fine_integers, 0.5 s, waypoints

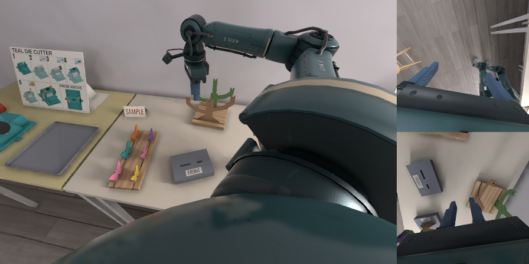R 409 -443 225, 0 0 -100, 82 -57 0, 30. L 368 475 393, 0 0 -100, 0 -100 0, 110. Base. Head -51 47. Camera 80 -62 558, 43 -53 -73, -77 -63 0
40874,-44307,22466,-27854,-14520,-18,3012,36788,47499,39296,31413,15,15,11000,0,0,0,-8835,8197

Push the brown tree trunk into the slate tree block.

40779,-53462,18494,-30650,-6794,-73,3012,36801,47503,39288,31417,16,9,11000,-5,11,1,-8822,8196
